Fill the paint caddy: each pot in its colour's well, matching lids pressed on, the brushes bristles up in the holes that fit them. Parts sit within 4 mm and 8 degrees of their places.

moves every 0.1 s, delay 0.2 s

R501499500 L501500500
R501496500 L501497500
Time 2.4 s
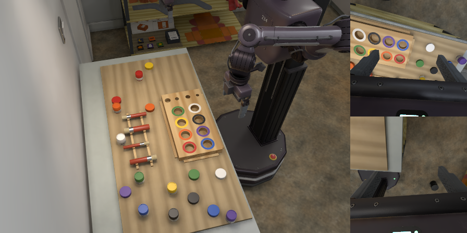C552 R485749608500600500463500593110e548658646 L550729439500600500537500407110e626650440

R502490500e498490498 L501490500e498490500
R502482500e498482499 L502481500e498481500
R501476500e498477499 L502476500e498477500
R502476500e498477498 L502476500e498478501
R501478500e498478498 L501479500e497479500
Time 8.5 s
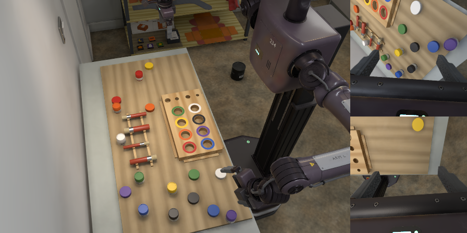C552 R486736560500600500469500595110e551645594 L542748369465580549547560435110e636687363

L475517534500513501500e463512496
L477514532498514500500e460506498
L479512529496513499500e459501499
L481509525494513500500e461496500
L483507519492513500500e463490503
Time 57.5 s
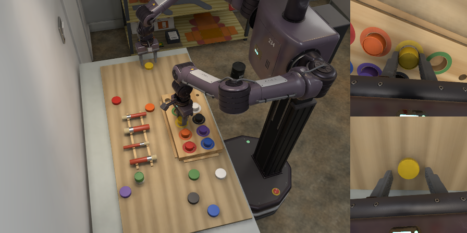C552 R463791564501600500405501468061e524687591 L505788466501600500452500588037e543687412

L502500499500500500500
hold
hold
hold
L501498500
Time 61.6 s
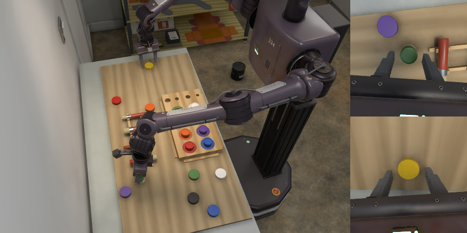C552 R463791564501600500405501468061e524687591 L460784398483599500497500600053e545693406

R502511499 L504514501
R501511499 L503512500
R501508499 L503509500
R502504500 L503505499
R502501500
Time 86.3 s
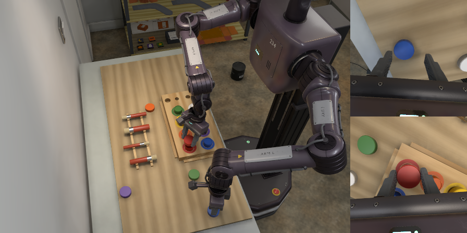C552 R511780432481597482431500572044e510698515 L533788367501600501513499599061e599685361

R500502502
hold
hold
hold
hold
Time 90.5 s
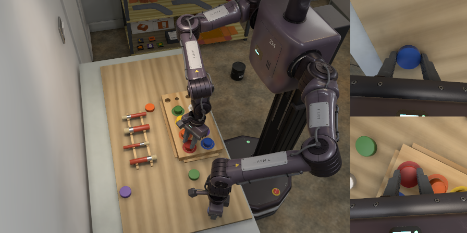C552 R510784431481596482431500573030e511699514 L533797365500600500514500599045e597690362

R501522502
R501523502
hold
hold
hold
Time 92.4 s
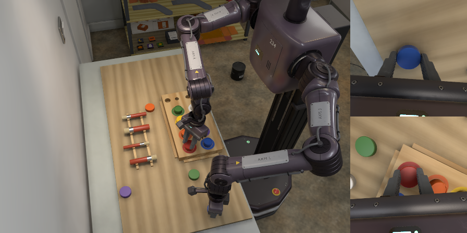C552 R510784431481597482431500573030e511700514 L533794366500600500513500599045e597689362

R484495527502499498500e493493520 L501487547
R478499533502499497531e492493526 L500489550500498500500
R473501538503499497500 L498490550500498500500
R472502541504499496500 L499490550500498499500e474496509
R472503543504499496500 L500491550500498500500e472494511
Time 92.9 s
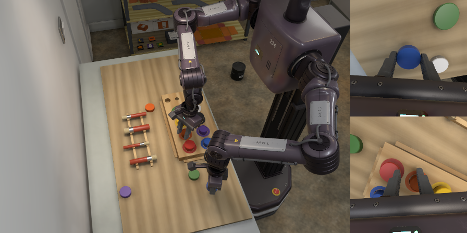C552 R503780442484598485431500572030e507696525 L532787389500600500510500600045e594687362

R472504543503498497500 L500492550500498500500
R472504543503498497500 L500492551500498500500
R471505543504499496500 L500493551500498500500
R471507542504499496500 L500495548500498500500
R472508542504499497500e501497514 L500497543501498500500e470496522
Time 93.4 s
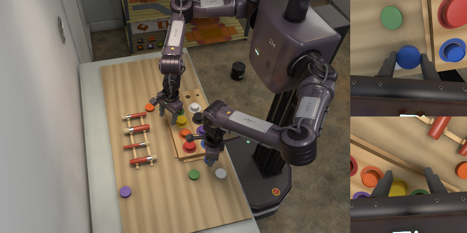C552 R489781462491599490429500570061e505695542 L532782413500600500506500600045e580685368

R473508541504499497500e500490509 L500500534501498500500e474491521
R475507537503499497500e500491505 L500503525e480495517
R481508529503499498500 L501507514
R486509521502499499500 L502510504
R493511511 L501507499
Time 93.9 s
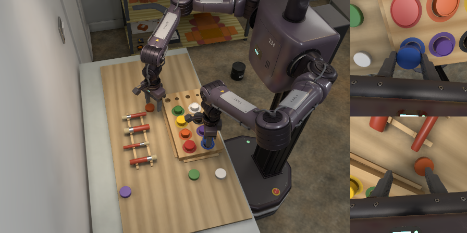C552 R471786487499600498427501568061e505692550 L531781437501600500503500600045e565683379

R498511504501500500500
R501506501
hold
hold
hold
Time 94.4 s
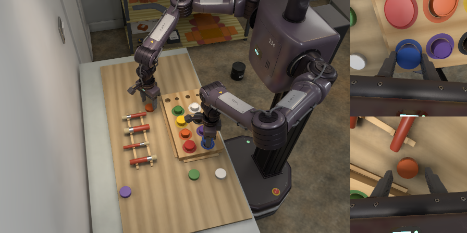C552 R467791493500600500426500568061e505694550 L531784438501600500503500600045e564685379

R501500500
R502500500 L502499501
hold
R502499500 L502500501
hold
hold
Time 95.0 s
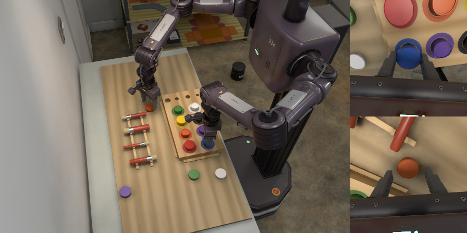C552 R467791493500600500426500568061e505694550 L531784438501600500503500600045e564684379

L502500500
L503501500
L503504500
L502506500
L501507500
L500506500500500500511
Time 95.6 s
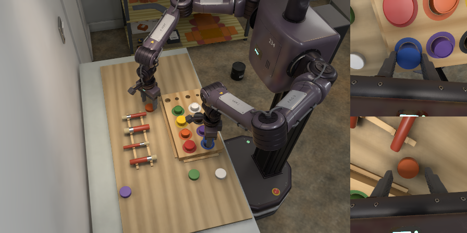C552 R467791493500600500426500568061e505694550 L532785438501600500503500600045e564685379

L501503500
hold
hold
hold
hold
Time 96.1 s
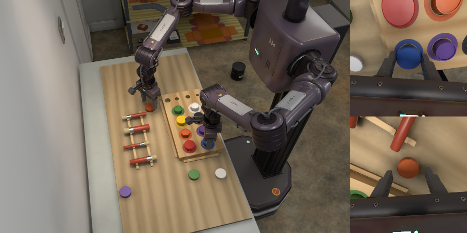C552 R467791493500600500426500568061e505694550 L532787438501600500503500600054e564686379

R501501500
R501507500 L501494501
R501513499 L501489501
R501514499 L500488500
R501511500 L501491500
R502506500 L501495500
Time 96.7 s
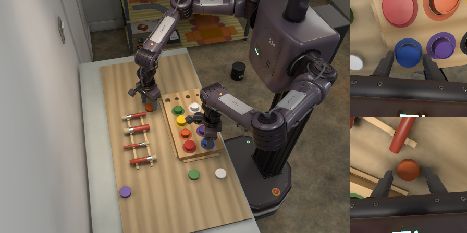C552 R467794492500600500426500568061e505696549 L532785438501600500503500600056e564685379

hold
L501499500
R501499501500500500460 L501499500500500500474
R501499501500500500460
R501499500500500500460
R501499500
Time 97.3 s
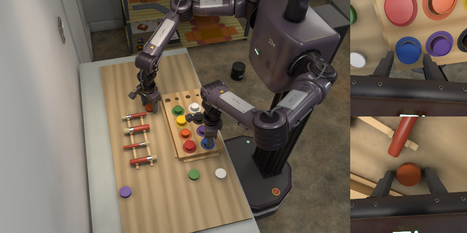C552 R467798492500600500426500568061e506698548 L532783438501600500503500600056e565684379

R501499500500500500460
R501499501500500500490
R501499501500500500490
R501499501500500500490
hold
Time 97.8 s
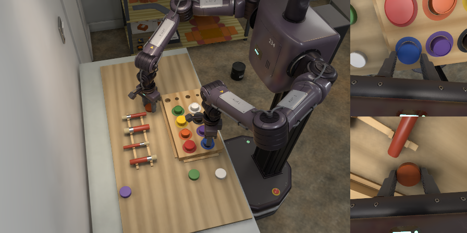C552 R467798492500600500426500568045e506698548 L532783438501600500503500600037e565684379

R502499500
L501500500
L501503500
L501506500
L501508501
L501510501
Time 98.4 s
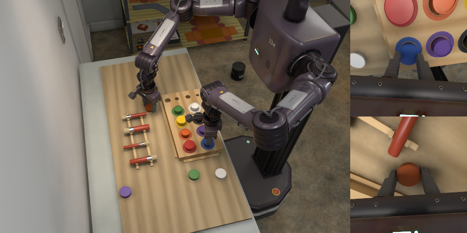C552 R467797492500600500426500568045e506698548 L532784438501600500503500600030e565685379

L501515500
L501517500500500500500
L501518500
hold
hold
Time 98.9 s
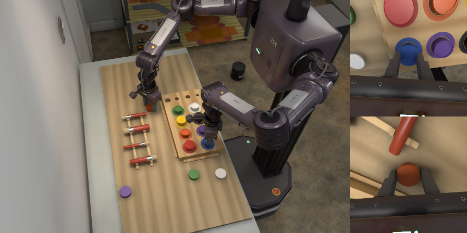C552 R468797492500600500426500568045e506698548 L532784438500600500503500600030e564685379

hold
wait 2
R498500499
R497500499
hold
hold
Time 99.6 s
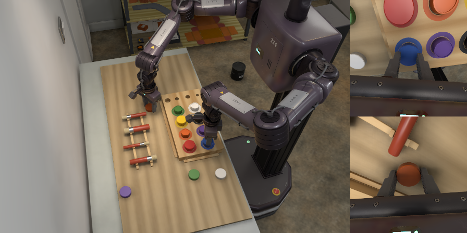C552 R467797492500600500426500568045e506698547 L532784438500600500503500600030e564686379

hold
R500493499 L501509500
R502486497 L501500500
R507483493 L502492498
R515483487500501500500 L505486494500501500500
R525482479e499491491 L509487484500503501500
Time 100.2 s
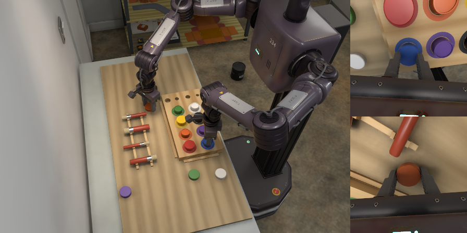C552 R467795492500600500426500568045e505697548 L532784438501600500503500600030e564685379

R531482472500501500500e499484484 L512494475500505501500e522493483
R534483467500502500500e499481478 L514501464500506500500e528496481
R534484464e500483475 L515507455500507500531e536500478
R535486464500501500500e501486473 L516511453500508500500
R536487465500502500500e503485470 L515513456500508500500
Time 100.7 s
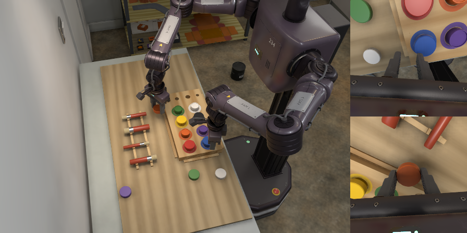C552 R479786479500600500428500569045e505689543 L536780427500600500509500600030e575682372

R536489465500502500500 L513513466500506500500
R535492466500502499500 L510514477499504500500
R531495470 L505514488499502500500
R526499475499501500500e507499472 L501513496
R520504481e507493477 L500507500
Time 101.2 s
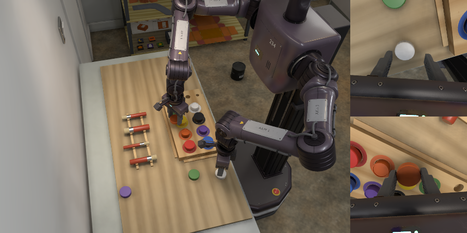C552 R499779459500600500430500572045e507684528 L543787406500600500521500598061e593685363

R514508488
R508510495500501500500
R503511500
R500507502
hold
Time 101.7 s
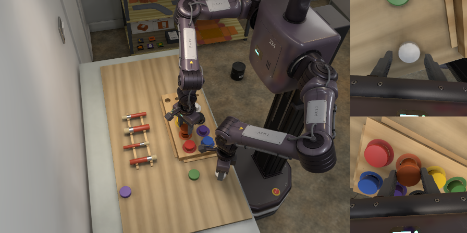C552 R508782449500600500431500573045e509684518 L543791404500600500522500598061e593686363

R501500501
hold
hold
hold
R501500502 L500499502
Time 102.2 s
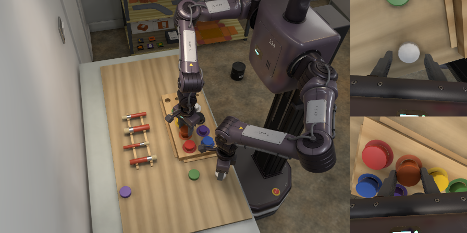C552 R508784449500600500432500573045e509685517 L543791404500600500522500598061e593686363

R501500503 L500499503500501500500
hold
R501499502
hold
R501499501
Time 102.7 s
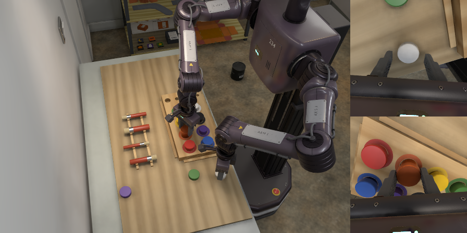C552 R508784450500600500432500573045e509685518 L543791405500600500523500597061e592686363

R501500501
R500501501
R500503501
R501505501
R501507501
R501506501
R501504501500500500511
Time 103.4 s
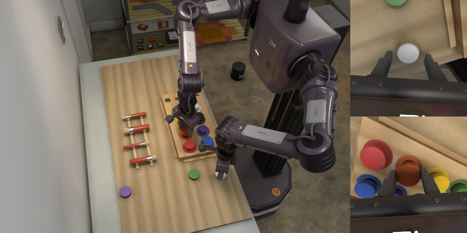C552 R508785449500600500432500573045e509686517 L543791405500600500523500597061e592686363

hold
hold
hold
hold
hold
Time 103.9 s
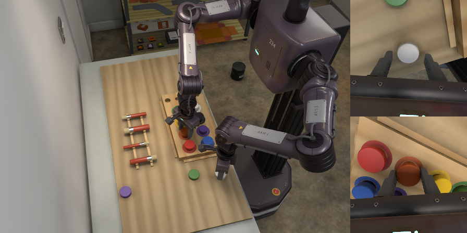C552 R508787449500600500432500573045e509687517 L543791405500600500523500597061e592686363

R501496501 L501503501
R501491501 L502510500
R501488502 L502514500
R501489502 L501513501
R500493502 L501508501
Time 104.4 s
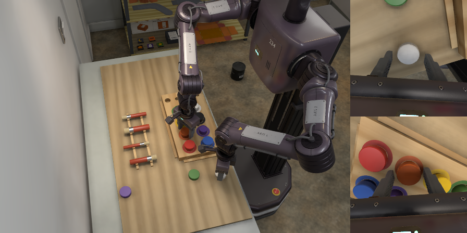C552 R508786449500600500432500573056e509686517 L543793405500600500523500597061e592687363

R500497502
hold
R501499501500500500474 L501499501500500500460
L500499501500500500460
L500499501500500500460
hold
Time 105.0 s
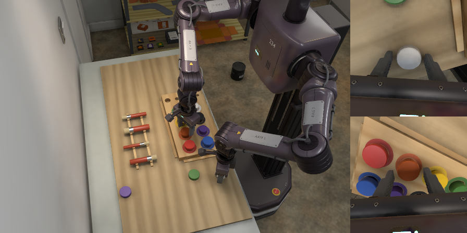C552 R508783450500600500432500573056e509685518 L543797404500600500523500597061e591689363

L501499502500500500460
L501499502500500500460
L501499501500500500490
R501502501 L501500501499500500490
R501506501 L501500501499499500490
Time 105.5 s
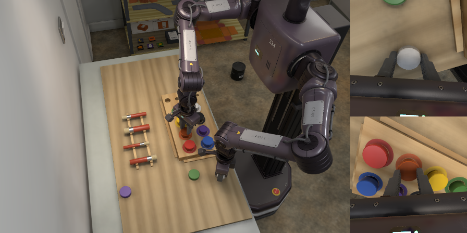C552 R508783449500600500432500573030e509685518 L543797405501600500523500597045e591689363

R501510502
R501513502
R501518502e501508495
R501522502
R500522502
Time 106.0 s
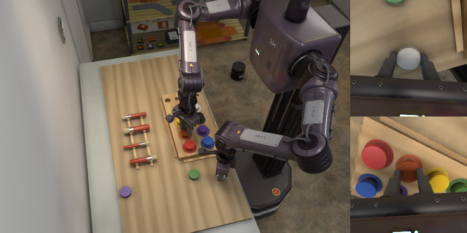C552 R508784449500600500432500573030e509686517 L544797405500600500522500598045e590689364

hold
hold
hold
R501522503
L497500499
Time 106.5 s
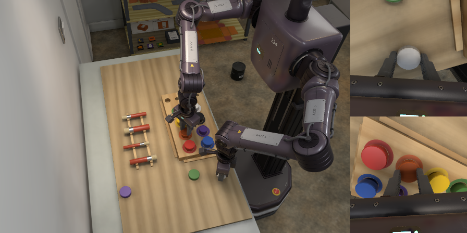C552 R508785449500600500432500573030e510686516 L544797405501600500522500598045e590689364

L496500499
L496500499
hold
hold
hold
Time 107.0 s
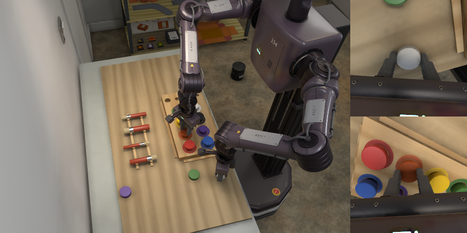C552 R508785449500600500432500573030e510686516 L543797404500600500522500598045e590689364

R501513502
R501504503 L499499500
R500495504 L499492501
R499487507 L500483504
R498483515 L500477513
R495486525499500501530 L497476522500499501500
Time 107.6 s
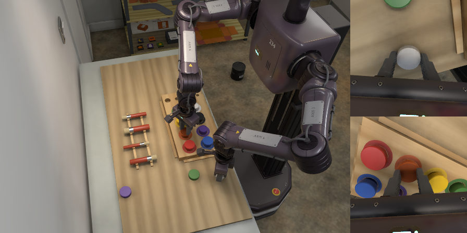C552 R507783450501600501432500573030e509685517 L542795404501600500522500598045e590689364

R489489536e494489531 L492477533500498500500
R484492544e495489537 L488478543500497500500
R481492548e497490542 L487481548500497500500
R482493551 L487484550500497499500
R483493551 L487486551500496500500
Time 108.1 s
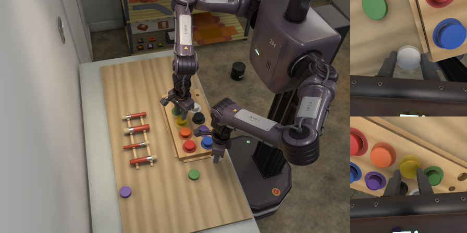C552 R502777467500600500432500573035e506679533 L538783420500600500519500598045e582684367

R483493551 L487488552500496500500e458492535
R483493551 L487491552500497500500e460489539
R482494550 L486492552500497500500e464484543
R482495550 L486494552500496500500e468486546
R482494550 L486495551500496501500e472494546
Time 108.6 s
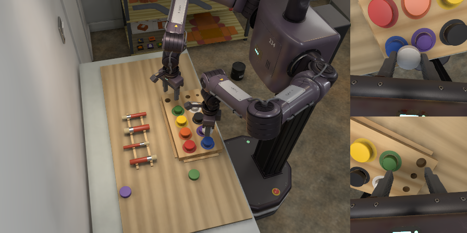C552 R491773495500600500432500573060e508676559 L530777448501600500512500599045e560680384

R482494550 L486498552501496501500e476503545
R482494549 L487501551501497500500
R483494548 L489505545500497500500
R484494546e514499521 L490509539500497501500
R487494538 L493512527
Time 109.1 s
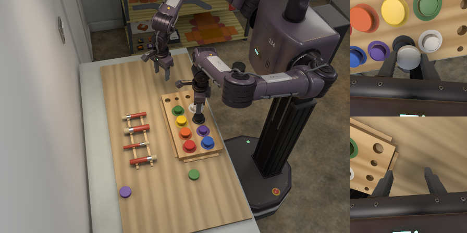C552 R481770523500600499432500573060e517675580 L522775477501600500505500600045e545677410

R490495529 L497514515501499500500
R494496519 L500515506
R496497510 L500513501
R499498504 L501507499500500501500
R501499502500500500500 L501502499
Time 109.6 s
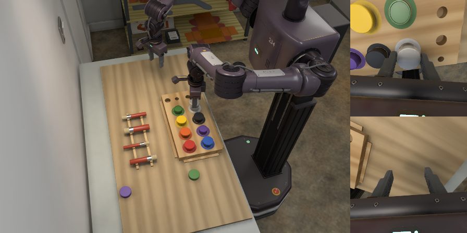C552 R474768540500600500432500573060e524676590 L519783488501600500503500600045e541683423

hold
hold
hold
hold
R501499498 L502499499
R502499497 L504499499
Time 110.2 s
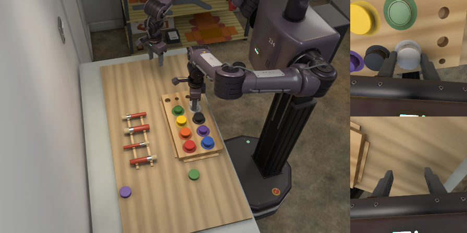C552 R474768541500600500432500573060e524676590 L519784488500600500503500600045e541684424

R502499497 L504499499
hold
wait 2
L502500499
L503502499
L503504499
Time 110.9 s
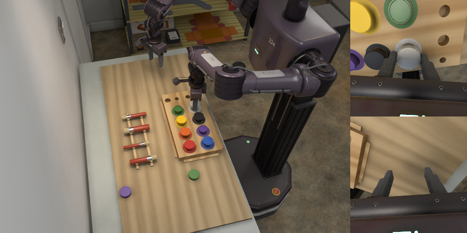C552 R474768540500600500432500573060e524676590 L520784488500600500503500600045e541684424

L502506499
L501507500
L501506500500500500511
L501503499
hold
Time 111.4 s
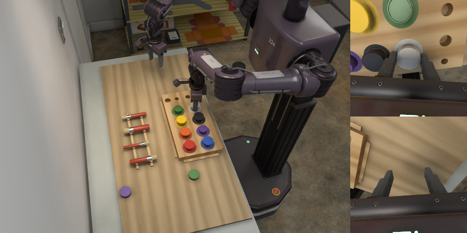C552 R474768540500600500432500573060e524676590 L520787488501600500503500600045e540686424

hold
L501499499
L502494499
L502489499
L501488499
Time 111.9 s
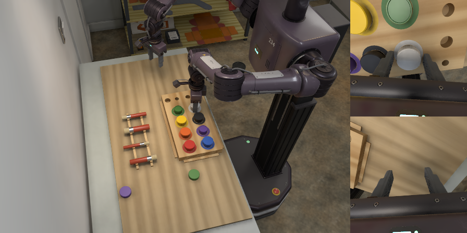C552 R474768540500600500432500573060e524676590 L520788488501600500503500600056e540686424

L501490500
hold
hold
L501499499500500500474
hold
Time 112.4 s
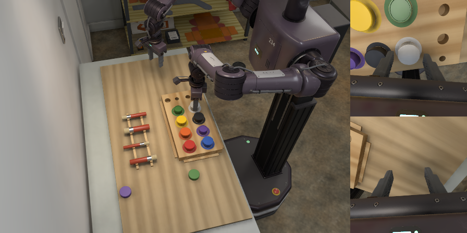C552 R474768540500600500432500573060e524676590 L520783488501600500503500600056e541684423

hold
hold
hold
hold
L502500499
L502503499
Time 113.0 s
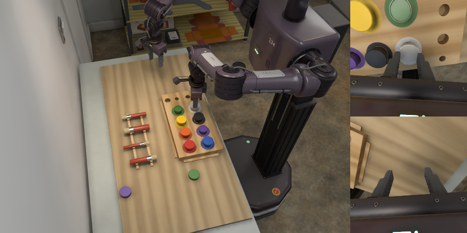C552 R474768540500600500432500573060e524676590 L520783488501600500503500600030e541684423

L502506500
L501509500
L501513500
L501518499
L501521500
